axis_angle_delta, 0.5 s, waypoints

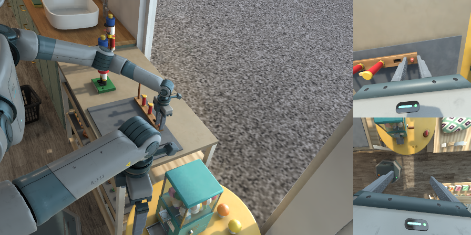R 408 -496 482, 0 0 -100, 0 -100 0, 128. L 748 192 44, 0 0 -100, 21 -98 0, 34. Base. Camera 284 -872 1168, 35 66 -67, 93 -33 16

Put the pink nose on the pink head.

right position: 0.0 0.0 0.0; rotation: -0.46 -0.85 -0.28 0.1
left position: 0.0 0.0 0.4; rotation: 0.52 0.85 0.01 0.1; gripper: 0.0
base: 0.0 0.0 0.0
